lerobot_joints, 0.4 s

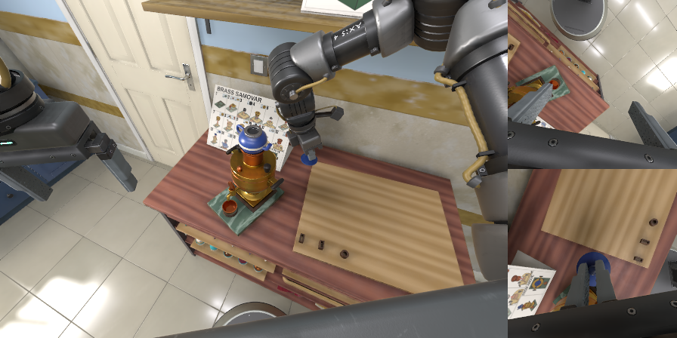R joints 118 10 -131 102 -73 17 77, 526 -237 1103, 3 -38 -93, -100 -8 0, 11. L joints 142 36 -95 138 -72 47 -162, 325 207 1301, 0 0 -100, 0 100 0, 110. Torso joints 848. Camera 127 -11 1539, 64 -9 -77, -13 -99 0
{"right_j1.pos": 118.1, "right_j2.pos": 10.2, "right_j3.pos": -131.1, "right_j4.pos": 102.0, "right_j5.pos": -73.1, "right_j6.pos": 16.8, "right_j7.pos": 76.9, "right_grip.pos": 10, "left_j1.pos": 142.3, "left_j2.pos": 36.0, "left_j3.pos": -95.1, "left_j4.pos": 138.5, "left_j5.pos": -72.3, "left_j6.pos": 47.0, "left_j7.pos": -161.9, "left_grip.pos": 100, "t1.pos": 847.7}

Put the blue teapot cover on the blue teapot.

{"right_j1.pos": 123.7, "right_j2.pos": 0.5, "right_j3.pos": -129.3, "right_j4.pos": 88.6, "right_j5.pos": -75.0, "right_j6.pos": 26.0, "right_j7.pos": 61.0, "right_grip.pos": 0, "left_j1.pos": 142.3, "left_j2.pos": 36.1, "left_j3.pos": -95.1, "left_j4.pos": 138.5, "left_j5.pos": -72.2, "left_j6.pos": 46.9, "left_j7.pos": -161.8, "left_grip.pos": 100, "t1.pos": 848.2}
